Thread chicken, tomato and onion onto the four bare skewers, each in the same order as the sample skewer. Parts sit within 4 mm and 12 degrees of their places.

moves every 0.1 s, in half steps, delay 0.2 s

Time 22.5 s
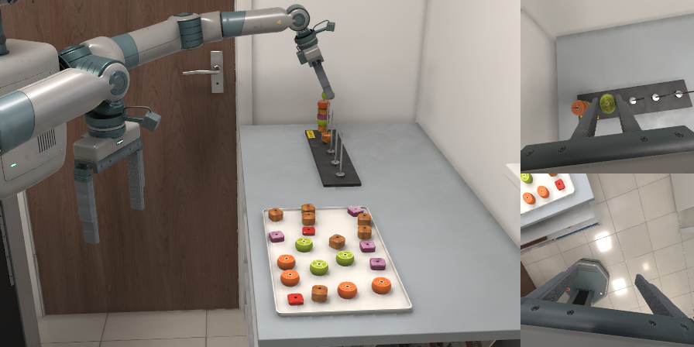C524 R435648517500600500459500409128e380592454 L556665762541591502506500400037e444610748

hold
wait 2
L497504498
L497512498
L497524498
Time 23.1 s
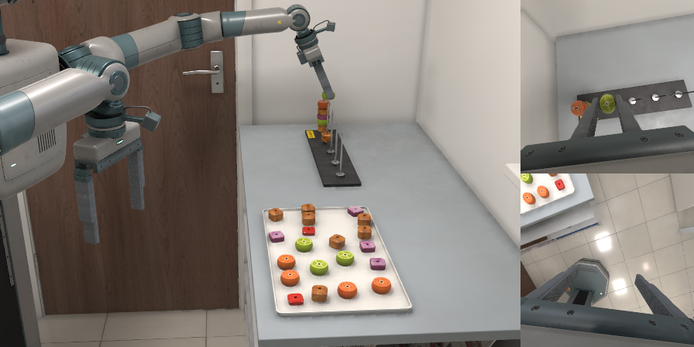C524 R435648517500600500459500409128e380592454 L556665762541591502506500400037e444610747

L497536498
L496566499
L498594499
L498618499
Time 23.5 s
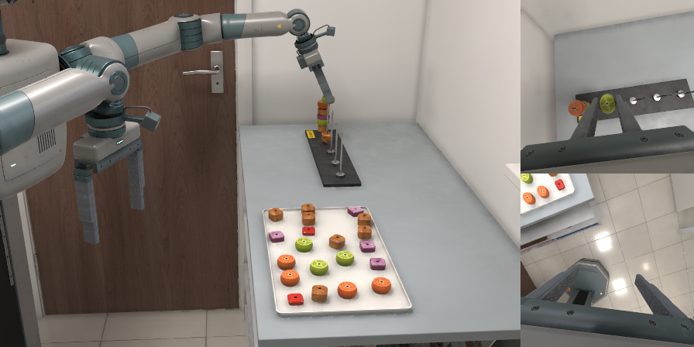C524 R435648517500600500459500409128e380592454 L556671762541591502506500400037e444611748

L497624498
L496602499
L496570499500500500519
L496538499
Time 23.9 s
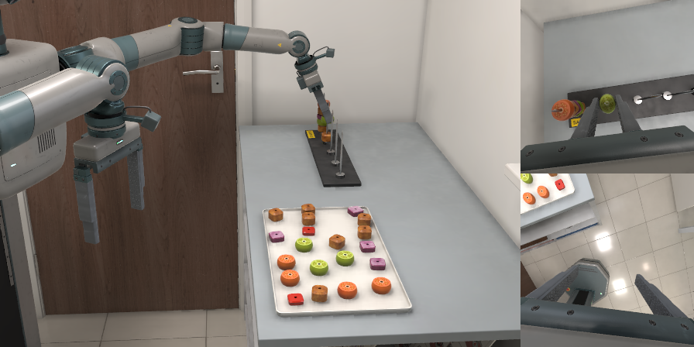C524 R435648518500600500459500409128e380592454 L556689762540591502505500400037e445615747

hold
hold
hold
hold
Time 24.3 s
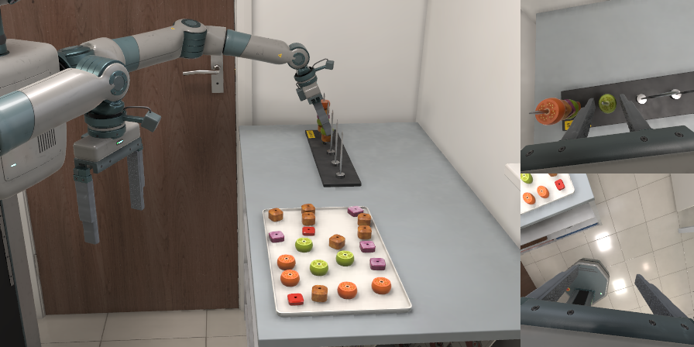C524 R435648517500600500459500409128e379592454 L556694762540592502506500400056e446616746

L489470498
L482442495
L468410484
L455394466
L455400434
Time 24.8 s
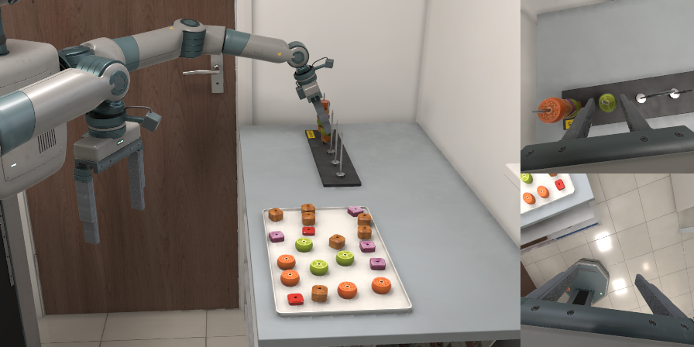C524 R435648517500600500459500409128e380592454 L554690762540592502506500400056e442615749

L463416404
L475440378
L483462362
L491478353500500500500
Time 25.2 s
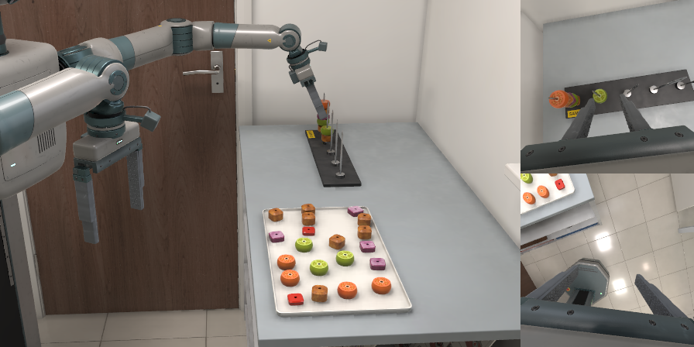C524 R435648517500600500459500409128e379592454 L548676751541591502506500400056e436615753

L495488351
L498496350
Re500500500 L501500350e550476468
L504504349
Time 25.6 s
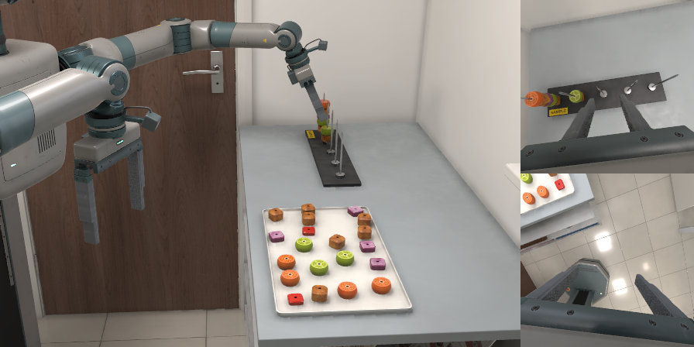C524 R435648517500600500459500409128e380592454 L548672729541591503506501400056e439614751

L505504350498498499500
L505506350
L507510351500498500491
L509512352
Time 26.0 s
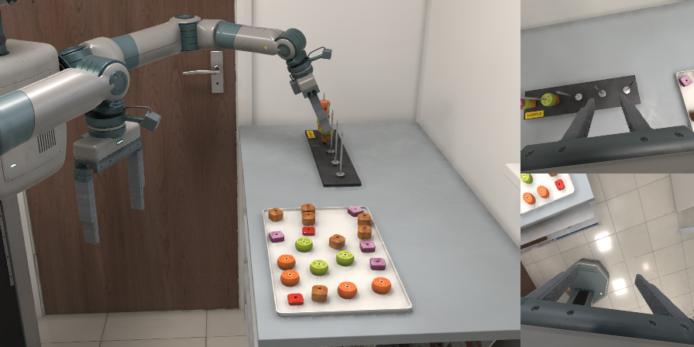C524 R435648517500600500459500409128e380592454 L549673706541591503506500400056e448610745

L510514351e582472422
L511514352e581470417
L511514352e581472410
L513516353e580478404
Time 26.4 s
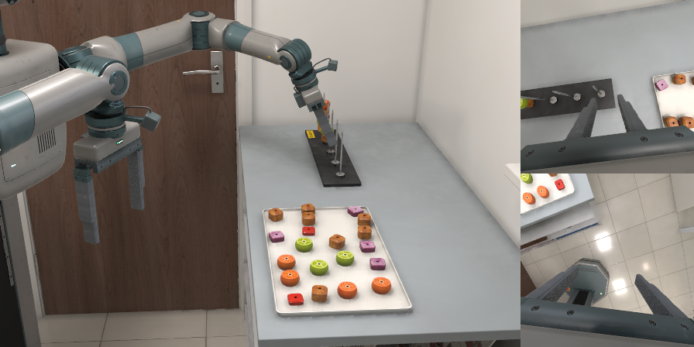C524 R435648517500600500459500409128e380592454 L551676683541591504507501400047e460606734

L515516354498500499500e576480399
L515520354
L516520355
L518522353
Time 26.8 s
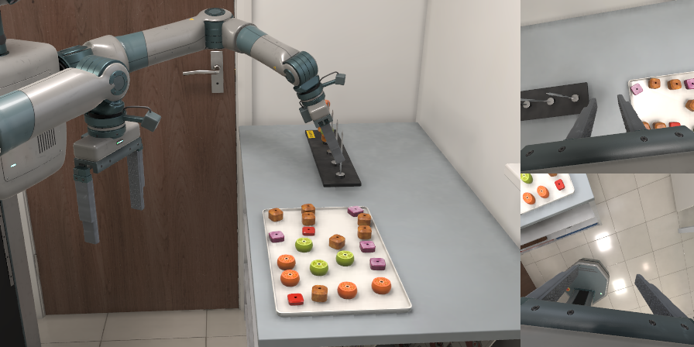C524 R435648517500600500459500409128e380592454 L554679661541591504507501400047e472602719

L519524355500498500500
L521526356
L521528356e554508363
L523530357
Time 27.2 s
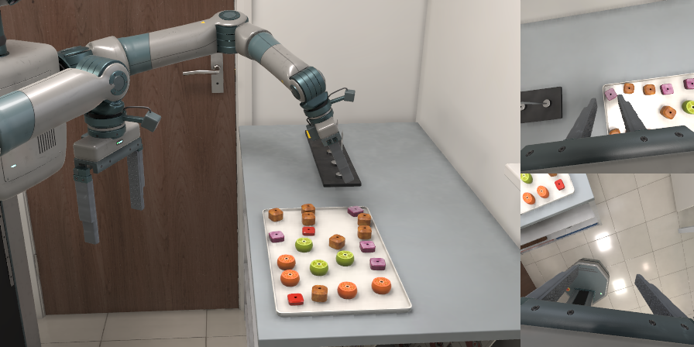C524 R435648517500600500459500409128e380592454 L557682638540591504508501400047e482602701

L524534358
L525540361498500499500
L523544367
L518544385
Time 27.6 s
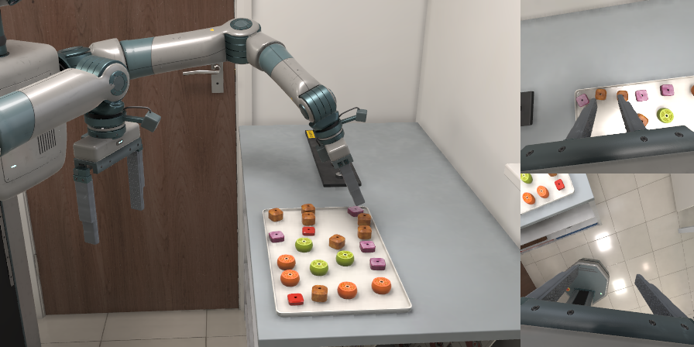C524 R435648517500600500459500409128e380592454 L561687619540591504509501400047e488604685

L513538411
L506526444
hold
hold
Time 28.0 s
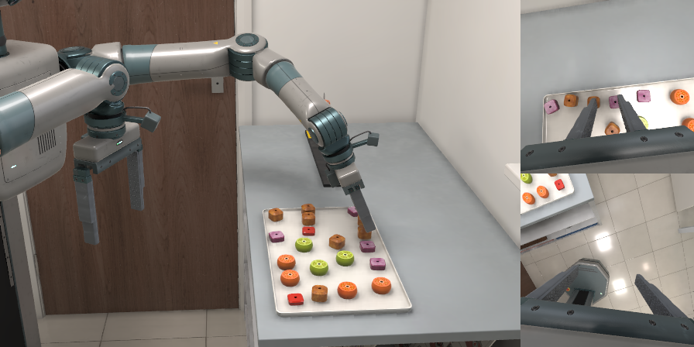C524 R435648517500600500459500409128e379592454 L565695598540592504509500400047e492610664

hold
hold
hold
hold
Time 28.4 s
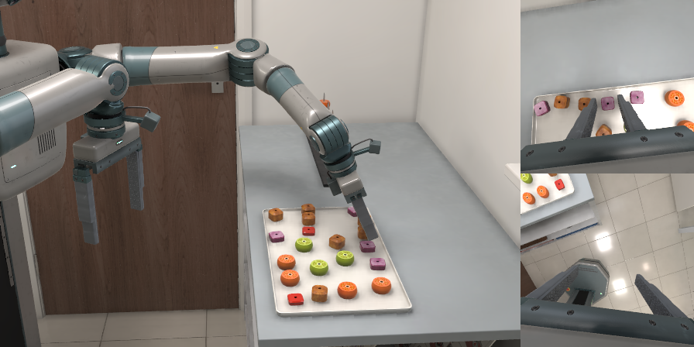C524 R435648517500600500459500409128e379592454 L565696596540591504509500400047e492611662

hold
L498498503
L499498504
hold
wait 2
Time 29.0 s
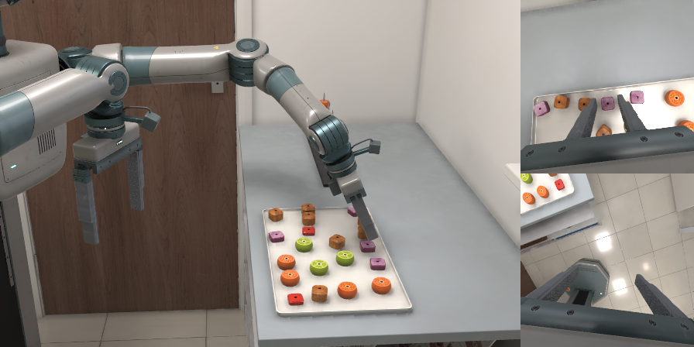C524 R435648517500600500459500409128e379592454 L565696596540591504509500400047e492611663

L498524503
L498548503500500500497
L498560503
L497552501500500500497
L499530502
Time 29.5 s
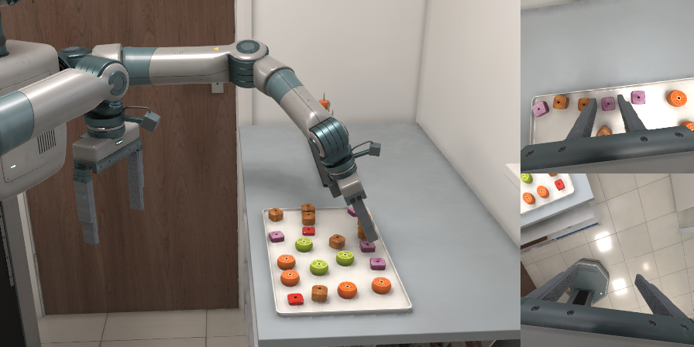C524 R435648517500600500459500409128e379592454 L565699597540591503509500400044e492612662

L497514501500500500497
hold
L497500501500500500497
hold
